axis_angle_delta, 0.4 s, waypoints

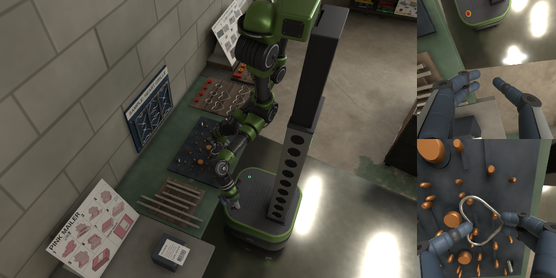R 269 134 837, 0 1 -100, -100 0 0, 43, tips 0 -30 129, 12 30 130, -12 30 130. L 71 472 919, 0 0 -100, -94 34 0, 22, tips 0 20 146, 12 -19 147, -12 -19 147. Base. Camera -177 1124 2211, 30 -57 -76, -91 -42 -4

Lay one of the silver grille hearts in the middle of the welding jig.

right position: 0.1 -0.1 -0.2; rotation: -0.48 -0.88 0.04 1.1; gripper: 2.8; thumb: 0.0 1.0 -0.4; index: 0.0 -0.8 -0.3; middle: 0.0 -0.8 -0.3
left position: 0.0 0.0 0.0; gripper: 2.2; thumb: 0.0 0.0 0.0; index: 0.0 0.0 0.0; middle: 0.0 0.0 0.0
base: 0.0 0.0 0.0
